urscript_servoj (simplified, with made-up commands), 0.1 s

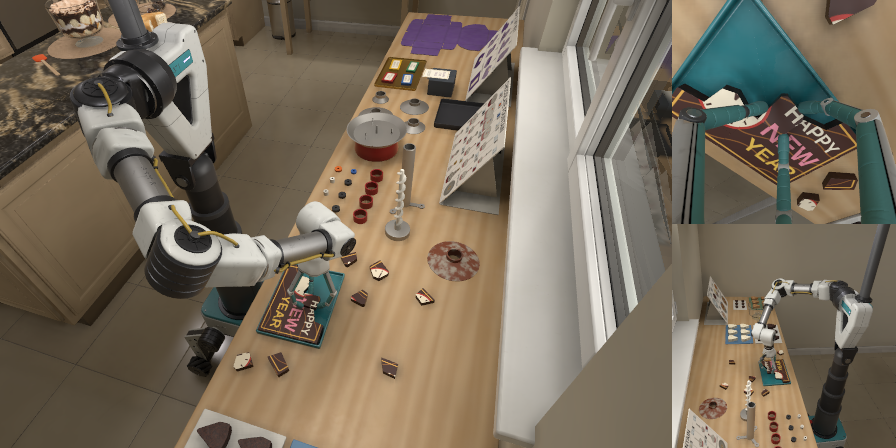R joints 77 42 -113 99 -103 69 -48, 392 -183 28, -12 -11 -99, 34 -94 6, 43, tips 0 -29 199, 24 13 199, -25 14 200. Torso joints 469. Base. Camera 703 -763 1002, -25 65 -72, 95 31 -5
servoj([1.3422, 0.7354, -1.9733, 1.7246, -1.8045, 1.2082, -0.8358])
rq_move(192)
set_thumb([0.000, -0.029, 0.199])
set_index([0.024, 0.013, 0.199])
set_middle([-0.025, 0.014, 0.200])
set_torso([0.469])
set_base([0.000, 0.000, 0.0000])

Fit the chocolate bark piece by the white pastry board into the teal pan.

servoj([1.3425, 0.7362, -1.9732, 1.7260, -1.8048, 1.2090, -0.8355])
rq_move(188)
set_thumb([0.000, -0.030, 0.199])
set_index([0.024, 0.014, 0.199])
set_middle([-0.026, 0.014, 0.200])
set_base([0.000, 0.000, -0.0001])
